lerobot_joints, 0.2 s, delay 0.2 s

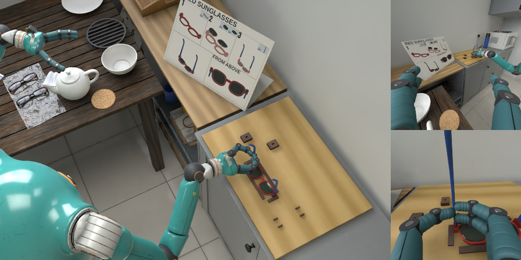R joints 35 25 9 113 -25 -64 131, 611 -447 872, 80 -54 -24, -56 -83 1, 0, tips 0 -11 129, 12 5 130, -12 5 130. L joints 46 62 18 97 -60 73 -137, 541 274 1068, 38 -90 -20, -93 -37 -5, 126, tips 0 75 145, 12 -74 147, -12 -74 147. Torso joints 390. Base. Camera -131 -727 2322, 43 30 -85, 53 -85 -3
{"right_j1.pos": 35.4, "right_j2.pos": 24.8, "right_j3.pos": 9.3, "right_j4.pos": 113.3, "right_j5.pos": -24.7, "right_j6.pos": -63.8, "right_j7.pos": 130.6, "right_grip.pos": 0, "right_thumb_x.pos": 0.0, "right_thumb_y.pos": -10.7, "right_thumb_z.pos": 129.2, "right_index_x.pos": 11.5, "right_index_y.pos": 5.2, "right_index_z.pos": 130.1, "right_middle_x.pos": -11.5, "right_middle_y.pos": 5.1, "right_middle_z.pos": 130.4, "left_j1.pos": 46.3, "left_j2.pos": 61.9, "left_j3.pos": 18.0, "left_j4.pos": 97.2, "left_j5.pos": -59.8, "left_j6.pos": 73.0, "left_j7.pos": -136.6, "left_grip.pos": 100, "left_thumb_x.pos": 0.0, "left_thumb_y.pos": 75.1, "left_thumb_z.pos": 145.4, "left_index_x.pos": 11.5, "left_index_y.pos": -74.1, "left_index_z.pos": 146.5, "left_middle_x.pos": -11.5, "left_middle_y.pos": -74.1, "left_middle_z.pos": 146.5, "t1.pos": 389.9, "forward.pos": 0.0, "left.pos": 0.0, "turn_left.pos": 0.0}

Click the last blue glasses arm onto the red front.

{"right_j1.pos": 34.6, "right_j2.pos": 24.0, "right_j3.pos": 9.2, "right_j4.pos": 112.2, "right_j5.pos": -25.7, "right_j6.pos": -62.1, "right_j7.pos": 131.5, "right_grip.pos": 0, "right_thumb_x.pos": 0.0, "right_thumb_y.pos": 7.1, "right_thumb_z.pos": 116.0, "right_index_x.pos": 11.5, "right_index_y.pos": -9.3, "right_index_z.pos": 119.5, "right_middle_x.pos": -11.5, "right_middle_y.pos": -10.6, "right_middle_z.pos": 120.0, "left_j1.pos": 46.3, "left_j2.pos": 61.8, "left_j3.pos": 17.9, "left_j4.pos": 97.2, "left_j5.pos": -59.8, "left_j6.pos": 73.0, "left_j7.pos": -136.6, "left_grip.pos": 100, "left_thumb_x.pos": 0.0, "left_thumb_y.pos": 75.2, "left_thumb_z.pos": 145.4, "left_index_x.pos": 11.5, "left_index_y.pos": -74.1, "left_index_z.pos": 146.5, "left_middle_x.pos": -11.5, "left_middle_y.pos": -74.1, "left_middle_z.pos": 146.5, "t1.pos": 389.9, "forward.pos": 0.0, "left.pos": 0.0, "turn_left.pos": 0.0}
